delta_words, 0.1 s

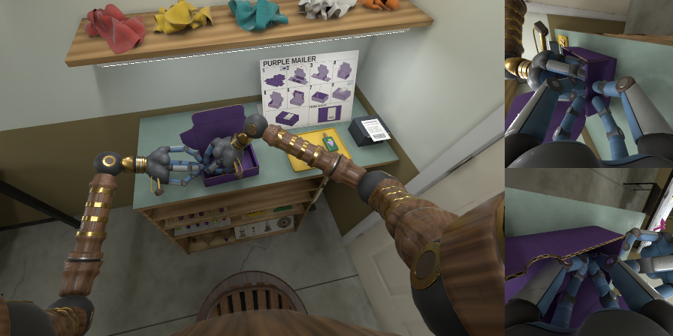R -174 759 480, -66 74 -12, -70 -54 46, 0, tips 0 -9 179, 8 0 179, -2 8 180, -11 -2 179. L -210 716 467, 85 45 27, -9 64 -77, 28, tips 0 23 178, 25 0 179, 0 -25 179, -23 -1 178. Base. Head -7 57. Camera 1644, 0 84 54, 100 0 0

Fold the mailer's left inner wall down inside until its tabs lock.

R left 8 down 2 near 5 tipaway 0t500530477i457501464m501457464r543501465 L right 9 down 6 away 1 tipnear 1 tipleft 1 open 2t500502501i500500500m500500500r496500502 B500500500
